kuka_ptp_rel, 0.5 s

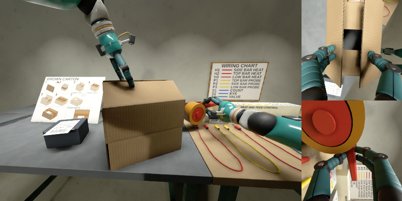R joints 11 44 1 92 -20 -10 63, 590 -489 124, 99 -10 -3, 3 1 100, 16, tips 0 -18 145, 12 14 145, -12 15 145. L joints 102 21 -60 51 96 -82 52, 580 -91 258, 6 -39 -92, -100 -3 -5, 80, tips 0 49 146, 12 -48 147, -12 -48 146. Torso joints 476. Base. Head -21 14. Camera 196 -33 280, 91 -34 -24, -35 -94 0

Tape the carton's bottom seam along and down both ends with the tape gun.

R: PTP_REL {A1 -0.40, A2 -1.12, A3 0.02, A4 1.97, A5 -0.43, A6 -1.65, A7 -0.47}
R: GRIP(1.5)
L: PTP_REL {A1 -2.66, A2 -0.12, A3 -2.61, A4 1.70, A5 -0.29, A6 3.78, A7 0.14}
L: GRIP(80.3)
